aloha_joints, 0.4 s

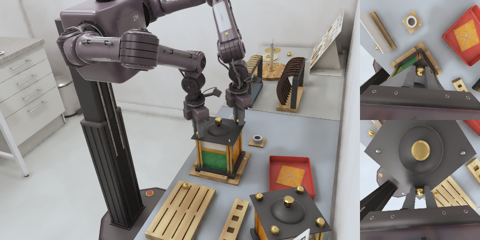R joints 100 20 -119 111 -62 -1 -52, 387 -60 187, 0 0 -100, 77 -64 0, 21. L joints 103 10 -128 85 -55 16 35, 509 58 187, 0 0 -100, 77 -64 0, 21. Torso joints 824. Base. Camera 805 -986 882, -40 75 -53, 91 40 -11
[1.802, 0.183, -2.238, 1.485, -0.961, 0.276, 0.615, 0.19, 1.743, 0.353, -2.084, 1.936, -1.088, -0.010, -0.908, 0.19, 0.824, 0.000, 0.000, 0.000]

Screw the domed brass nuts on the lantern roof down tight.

[1.824, 0.173, -2.265, 1.501, -0.935, 0.287, -0.316, 0.00, 1.638, 0.399, -1.965, 1.925, -1.202, -0.074, 0.008, 0.00, 0.823, 0.000, 0.000, 0.000]
